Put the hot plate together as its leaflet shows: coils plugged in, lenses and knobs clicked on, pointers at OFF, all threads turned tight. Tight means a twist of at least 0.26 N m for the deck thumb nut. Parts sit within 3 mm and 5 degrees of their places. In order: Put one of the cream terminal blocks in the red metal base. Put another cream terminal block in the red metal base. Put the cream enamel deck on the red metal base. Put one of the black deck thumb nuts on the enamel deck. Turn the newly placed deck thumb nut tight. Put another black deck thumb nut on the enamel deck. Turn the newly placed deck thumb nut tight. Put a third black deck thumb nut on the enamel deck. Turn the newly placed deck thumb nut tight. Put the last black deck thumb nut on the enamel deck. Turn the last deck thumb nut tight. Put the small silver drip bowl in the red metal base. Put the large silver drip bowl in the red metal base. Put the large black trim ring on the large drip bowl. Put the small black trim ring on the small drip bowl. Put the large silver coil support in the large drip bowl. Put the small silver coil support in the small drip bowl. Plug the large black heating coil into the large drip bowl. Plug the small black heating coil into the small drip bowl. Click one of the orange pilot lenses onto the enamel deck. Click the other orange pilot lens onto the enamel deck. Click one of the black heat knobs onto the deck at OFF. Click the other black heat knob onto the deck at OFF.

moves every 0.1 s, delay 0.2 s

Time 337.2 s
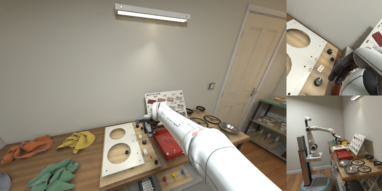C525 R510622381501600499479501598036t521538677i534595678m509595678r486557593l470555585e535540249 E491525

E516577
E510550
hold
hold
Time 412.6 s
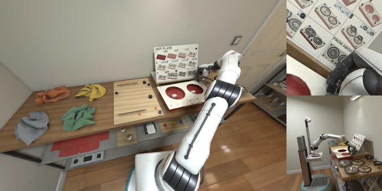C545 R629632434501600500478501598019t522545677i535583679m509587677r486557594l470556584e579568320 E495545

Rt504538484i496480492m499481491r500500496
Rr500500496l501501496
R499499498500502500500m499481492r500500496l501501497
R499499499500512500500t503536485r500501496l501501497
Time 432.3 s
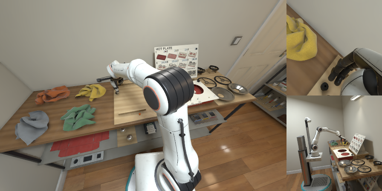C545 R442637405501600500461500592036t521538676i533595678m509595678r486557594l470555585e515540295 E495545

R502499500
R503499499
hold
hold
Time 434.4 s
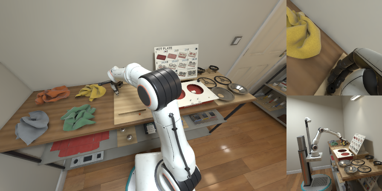C545 R439648409501600500461500592023t521541677i533587678m509584678r486557594l470555585e510544301 E495545

Rt501508499i500495500m500494499
Rt501503499i500495500m500500499
Rt501512497i499497499m499495498r500500499l500500499
Rt502521494i498494497m499491496r500500496l501500496
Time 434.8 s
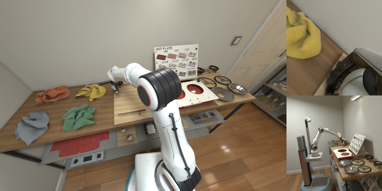C545 R439648409501600500461500592017t521542678i534582678m510579679r486557594l470555585e510544301 E495545

Rt503528492i498491496m499488495
Rr500500496l501501496
R502495500i498489496r500500496l501501496
R503483499t502525492r500500496
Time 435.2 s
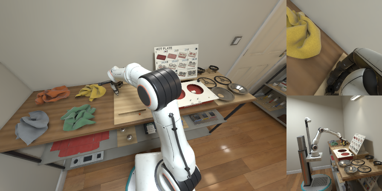C545 R439648409501600500461500592014t521544677i533582678m509578678r486557590l470555581e510544301 E495545

R513472496m499488494r500501496l500501497
R530468492r500501496l500501497
R543469489
R548471488t501524492r499501496l500501497
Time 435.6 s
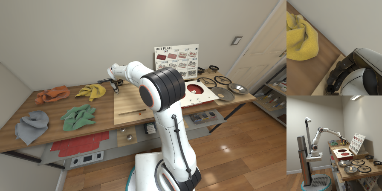C545 R443640408501600501461500592014t522546677i534583678m509579678r486558585l470557577e516540296 E495545

R549474489
R550477490
R551480490r500502499l500501499
R552482491
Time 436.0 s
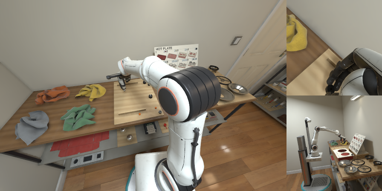C545 R463628404500600501461499592014t522546677i534583678m509579678r486559581l469558573e526534284 E495545

R555485492
R554488493
R555491493
R556494494
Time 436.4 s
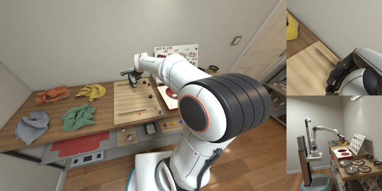C545 R486621400500600501461499592014t522546677i534583678m509579678r486560580l469559572e533532274 E495545

R556497495
R556499496
R556499496
R556500496
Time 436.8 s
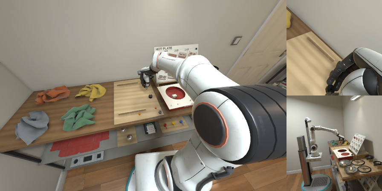C545 R507619398500600501462499592014t522546677i534583678m509579678r486560580l469559572e535531269 E495545

R557500495t500524493m499489495r499501499
R556500495
R555499495
R555500495
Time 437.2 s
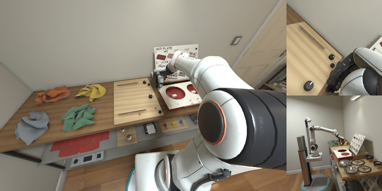C545 R535619396500600501462499592014t521546677i534583678m509579678r486561580l469559572e537531268 E495545

R556500494
R556500494
R555500494
R556500493
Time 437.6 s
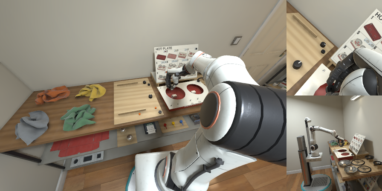C545 R559619394500600501462500592014t521546677i534583678m509579678r485561579l469559572e539531272 E495545

R555500493
R555500493
R555501493
R555501492
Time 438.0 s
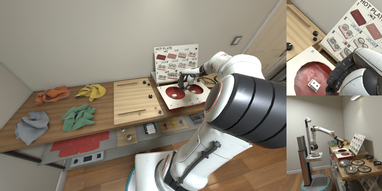C545 R583619391500600500462500592014t521546677i534582678m509579678r485561579l469559572e546533278 E495545

R554502492
R554503493
R554504493
R553504493
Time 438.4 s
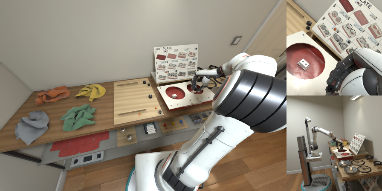C545 R607620388500600500462500592014t521546677i534582678m509579678r485561579l469559572e557537286 E495545

R553505493
R554506492
R549506493
R539505494
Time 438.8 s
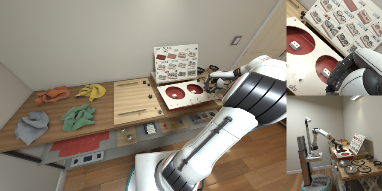C545 R631622385500600500462500592014t521546677i534582678m509579678r485561579l469559572e572544292 E495545

R526503496t500523492
R511501498
hold
hold
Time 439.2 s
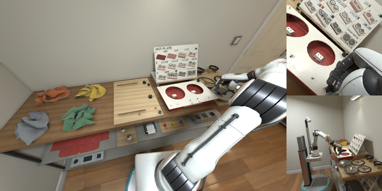C545 R646625383500600500462500592014t521546677i534582678m509579679r485561579l469559572e580550295 E495545

hold
hold
hold
R497498500
hold
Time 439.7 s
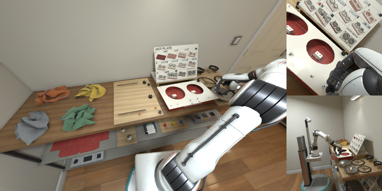C545 R646625383501600499462501592014t520546677i534582678m509579679r485561579l469559572e580549295 E495545

hold
hold
R494505503
R490510506
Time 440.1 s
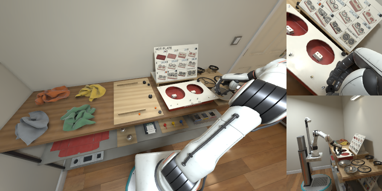C545 R646624383501600499462501592014t520546677i534582678m509579679r485561579l469559572e579549295 E495545

R491512505
R495510502501500500500
R497508500
R499505500
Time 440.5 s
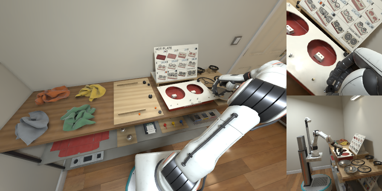C545 R643629385501600499462501592014t520546677i534582678m509579679r485561579l469559572e578549295 E495545

hold
R498500499
R498499498
R500499498
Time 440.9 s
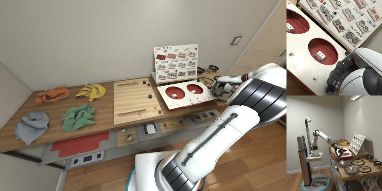C545 R643631385501600500462500592014t520546677i534582678m509579679r485561579l469559572e578549295 E495545

R501499499
R501499500
R500499501
R498500501t500523493i498487495
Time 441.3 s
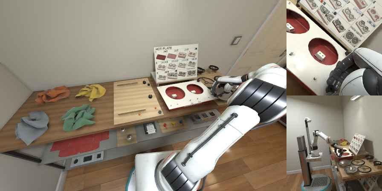C545 R643631385500600500462500592014t520546677i534583678m509579679r485561579l469559572e579549296 E495545

R498500500
R498500499
hold
R500500499
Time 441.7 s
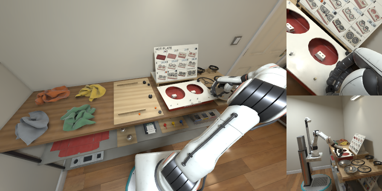C545 R643632386501600500462500592013t520545677i534581677m509579678r485561579l469559572e578549296 E495545

R500501499
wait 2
Rt501512497i498494498m500494497
Rt500501500i500499500m500499500
Rt500499500i500501500m500501500
Rt500499500i500501500m500502500
Rt500499500i500502500m500502500
R499501499t500498500i500503500m500503500
Rt500496499i500506499m500510499r500498505l501498503
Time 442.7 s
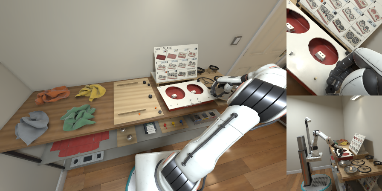C545 R643632385501600500462500592018t520543677i534584678m509581678r485561579l469559572e579549296 E495545

Rt501498499i499505500l501496505
Rt501501500m500505500r501496506l501498507
Rt501503500r500499507l501499504
R494499494r500499506
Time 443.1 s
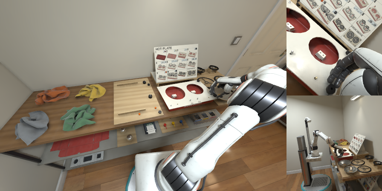C545 R643632385501600500462500592028t520540676i534589677m509589678r486559583l469557575e579549296 E495545

R485499484r500501505l500500502
R496498487500500500500r500500503l500500502
R523498503r500500503l500500502
R531501515m500495498l501500502
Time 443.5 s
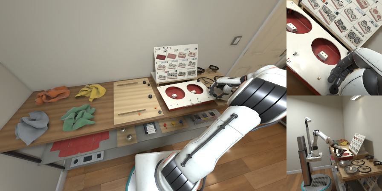C545 R640633382501600500462500592027t521543676i533590678m509592679r486557591l469556580e576547293 E495545

R511501516i500498500m500495498l501500502
R486500509i499495499m500499499l501500502
R470498496
R472498485m500501500
